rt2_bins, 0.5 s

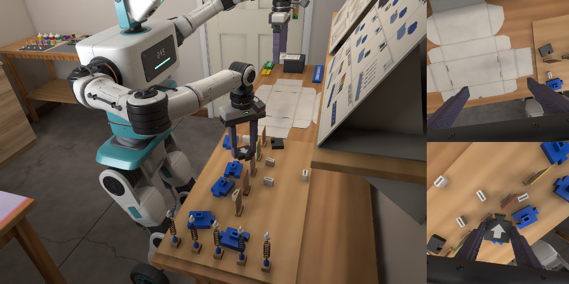R 450 -92 125, 0 -1 -100, -75 -66 0, 53. L 466 362 284, 0 0 -100, 0 -100 0, 128. Base. Camera 692 -838 700, -35 75 -56, 93 37 -8

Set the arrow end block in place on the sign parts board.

0 87 179 102 128 128 59 168 128 128 128 128 128 128 0 128 128 128
